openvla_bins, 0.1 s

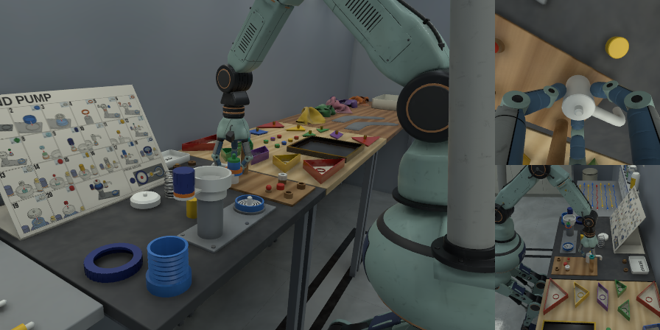R -42 10 1007, -3 95 31, -84 -19 51, 36, tips 0 -24 147, 23 13 147, -23 14 147. Base. Camera 376, 4 -95 -31

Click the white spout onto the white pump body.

128 126 127 128 128 128 35 128 133 125 121 124 124 135 124 124 128 128 128
